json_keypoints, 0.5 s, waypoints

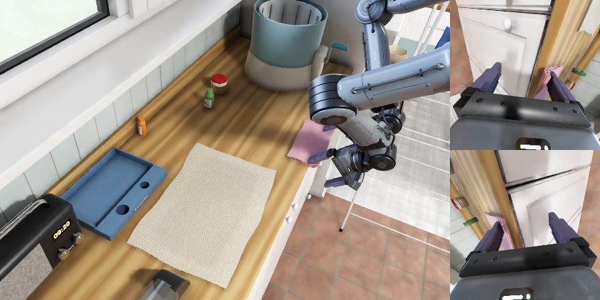R 300 -102 -19, 71 -2 -70, -70 3 -71, 94. L 303 77 -19, 71 -2 -70, 70 -1 71, 94. Base. Camera 270 983 838, 28 -67 -68, -90 -43 6
{"right": {"points": [214.6, -100.0, 64.8, 340.2, -103.5, 21.6, 260.5, -100.4, -59.9]}, "left": {"points": [216.9, 79.6, 65.0, 342.5, 76.6, 21.7, 262.7, 77.8, -59.7]}, "base": [0.0, 0.0, 0.000]}

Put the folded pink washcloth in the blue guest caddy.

{"right": {"points": [243.0, -101.5, 99.6, 354.4, -104.6, 41.7, 302.5, -102.7, -11.0]}, "left": {"points": [245.6, 79.2, 99.7, 356.9, 76.4, 41.6, 304.9, 77.3, -11.0]}}
